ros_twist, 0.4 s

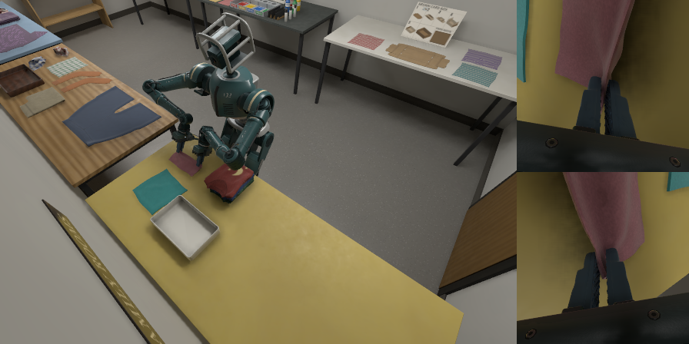R 372 -165 32, 51 -2 -86, 86 -2 51, 9. L 367 13 32, 51 0 -86, -86 -1 -51, 6. Base. Camera 841 890 1125, -47 -41 -78, -64 76 -2

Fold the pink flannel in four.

right_twist: {linear: {x: -0.035, y: 0.001, z: -0.024}, angular: {x: 0.01, y: -0.10, z: 0.01}}
right_gripper: {position: 0.005}
left_twist: {linear: {x: -0.036, y: 0.000, z: -0.027}, angular: {x: 0.00, y: -0.08, z: -0.01}}
left_gripper: {position: 0.007}
cmd_vel: {linear: {x: 0.000, y: 0.000}, angular: {z: 0.000}}
